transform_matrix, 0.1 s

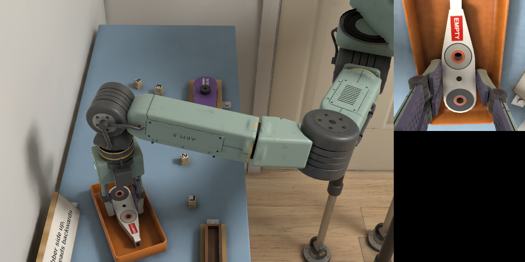R 788 131 35, 0 0 -100, 100 5 0, 41. Camera 858 862 914, -21 -70 -69, -96 28 0
matrix: -0.047 0.999 0.000 0.788 0.999 0.047 -0.001 0.131 -0.001 0.000 -1.000 0.035; gripper: 0.041

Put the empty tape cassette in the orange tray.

matrix: -0.047 0.999 0.001 0.788 0.999 0.047 -0.002 0.131 -0.002 0.001 -1.000 0.028; gripper: 0.036
